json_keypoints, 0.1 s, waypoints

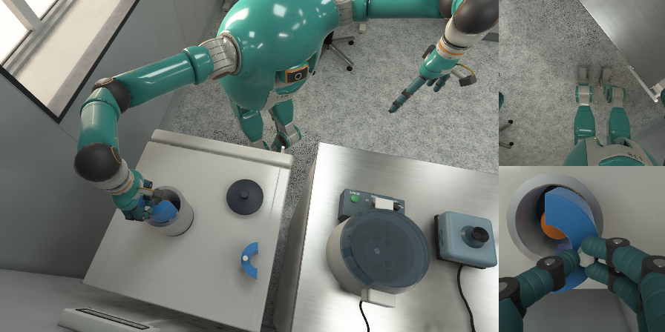R 352 -613 215, 3 0 -100, 76 -65 3, 2, tips 0 -10 144, 12 8 145, -12 10 145. L 482 134 292, 0 0 -100, 0 -100 0, 126, tips 0 75 145, 12 -74 147, -12 -74 147. Base. Camera 682 -484 878, -39 21 -90, 52 85 -3
{"right": {"points": [347.9, -612.0, 335.3, 343.4, -605.4, 215.1, 360.0, -619.7, 215.7], "thumb": [0.0, -10.2, 144.0], "index": [11.5, 7.8, 145.1], "middle": [-11.5, 9.9, 145.3]}, "left": {"points": [482.0, 134.7, 412.2, 482.2, 61.3, 292.3, 482.1, 207.4, 292.0], "thumb": [0.0, 75.1, 145.5], "index": [11.5, -74.0, 146.6], "middle": [-11.5, -74.0, 146.6]}, "base": [0.0, 0.0, 0.000]}

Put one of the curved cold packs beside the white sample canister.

{"right": {"points": [348.3, -612.3, 328.3, 345.3, -607.1, 208.0, 360.3, -620.3, 208.7], "thumb": [0.0, 4.8, 136.0], "index": [11.5, -2.7, 140.2], "middle": [-11.5, -2.8, 139.4]}, "left": {"points": [481.8, 134.3, 412.6, 481.9, 61.2, 292.7, 481.8, 207.3, 292.6]}, "base": [0.1, 0.1, 0.000]}
